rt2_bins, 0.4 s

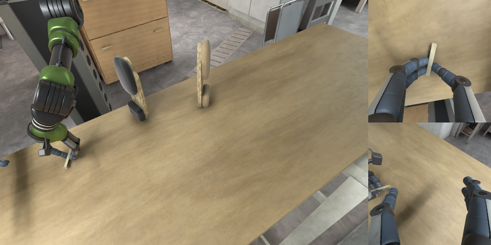R 713 -8 1004, 47 60 -65, 86 -48 18, 126, tips 0 -75 145, 12 74 147, -12 74 147. L 576 128 877, 0 0 -100, -7 -100 0, 5, tips 0 11 145, 12 -10 147, -12 -12 146. Camera 1030 435 1416, -66 11 -75, 24 97 -7

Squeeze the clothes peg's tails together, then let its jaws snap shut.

0 128 128 128 128 128 128 0 128 128 128 128 128 128 128 128 128 146 136 130 129 126 148 255 128 128 128 128 128 128 128 128 128
